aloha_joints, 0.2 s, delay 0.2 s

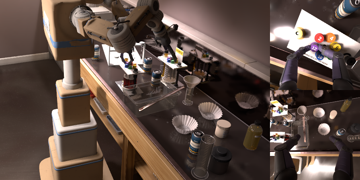R joints 100 80 -69 117 -84 3 -139, 415 -421 486, 54 17 -82, 3 -98 -18, 84, tips 0 -51 146, 0 50 146. L joints 89 -4 -124 81 -62 -7 -62, 404 108 190, 18 11 -98, 53 -85 0, 16, tips 0 15 146, 0 -17 146. Torso joints 748. Base. Camera -295 -1607 1059, 36 79 -50, 93 -37 7
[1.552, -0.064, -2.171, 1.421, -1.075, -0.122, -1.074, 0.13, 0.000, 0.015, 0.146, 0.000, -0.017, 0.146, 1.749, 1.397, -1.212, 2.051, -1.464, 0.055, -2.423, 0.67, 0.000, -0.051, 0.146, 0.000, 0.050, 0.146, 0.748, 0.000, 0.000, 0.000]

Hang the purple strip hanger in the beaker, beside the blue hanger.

[1.552, -0.064, -2.172, 1.421, -1.075, -0.121, -1.074, 0.23, 0.000, 0.024, 0.146, 0.000, -0.025, 0.147, 1.749, 1.397, -1.212, 2.051, -1.464, 0.055, -2.423, 0.67, 0.000, -0.051, 0.146, 0.000, 0.050, 0.146, 0.748, 0.000, 0.000, 0.000]
